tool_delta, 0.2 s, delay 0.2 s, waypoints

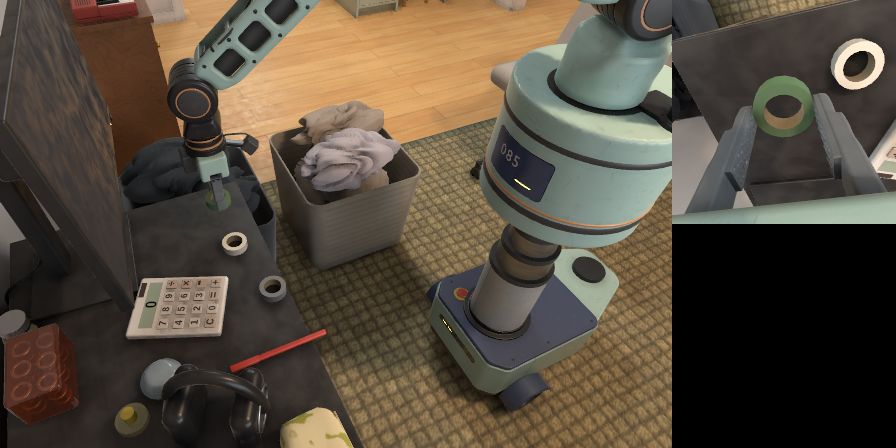R -212 609 635, 0 100 0, 43 0 -90, 44. Camera 670, 2 73 69, 100 -2 0

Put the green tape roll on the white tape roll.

R502559502500500500495
